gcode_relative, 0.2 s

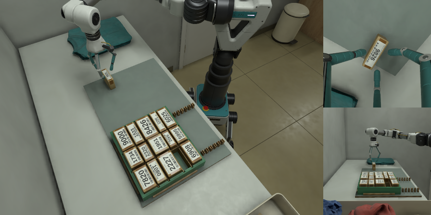R 267 -627 106, 0 0 -100, 60 -80 1, 55, tips 0 -34 199, 29 17 200, -29 17 200. Base. Camera 999 -275 875, -57 -6 -82, -9 100 -1

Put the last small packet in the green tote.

G91 G1 X0.0 Y0.0 Z0.0 A0.0 B0.0 C0.0 S55.2
